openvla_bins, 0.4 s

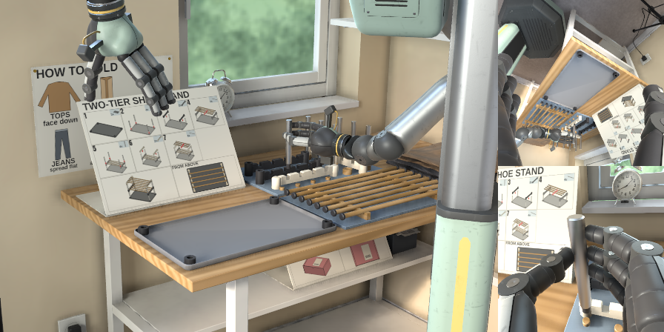R 113 -83 2011, -77 -19 61, 64 -21 74, 9, tips 0 -15 143, 23 12 146, 0 12 146, -23 12 146. L -211 -118 1294, 11 86 50, -90 -13 41, 126, tips 0 76 145, 23 -74 147, 0 -74 147, -23 -74 147. Base. Camera 666, 1 -96 -29

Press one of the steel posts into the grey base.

73 145 82 129 99 119 0 128 128 128 128 128 128 128 128 128 128 128 128 128 128 128 128 128 128 255 128 128 128 128 128 128 128 128 128 128 128 128 128 128 128
